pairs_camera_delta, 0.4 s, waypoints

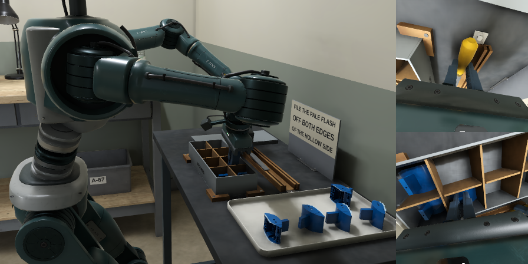R 98 97 1068, -6 87 49, -25 -49 83, 7. L 159 52 1235, 14 99 -5, 97 -12 23, 18. Base. Camera 451, 1 -95 -30

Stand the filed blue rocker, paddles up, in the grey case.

R: position x=+0 y=+1 z=+0 grip=+15 | L: position x=+0 y=+5 z=+1 rotation rx=+0.2 ry=-0.1 rz=+0.2 grip=-18 | base forward=+0 left=+0 turn_left=+0.0
